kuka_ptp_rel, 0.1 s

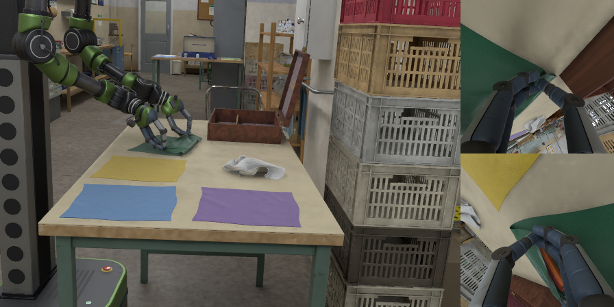R joints -46 -14 79 -81 -67 -61, 417 -116 877, 54 -15 -83, -70 47 -54, 0, tips 0 -4 145, 12 1 147, -12 2 147. L joints -24 -14 81 -89 -30 -57, 478 112 880, 53 -17 -83, 81 40 44, 0, tips 0 7 146, 12 -4 147, -12 -3 148. Torso joints 834. Base. Camera 666 -1804 1286, -1 97 -25, 100 2 5

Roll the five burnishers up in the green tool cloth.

R: PTP_REL {A1 -0.14, A2 0.00, A3 -0.08, A4 0.02, A5 -0.11, A6 0.10}
L: PTP_REL {A1 -0.01, A2 -0.19, A3 0.12, A4 -0.11, A5 -0.01, A6 0.13}
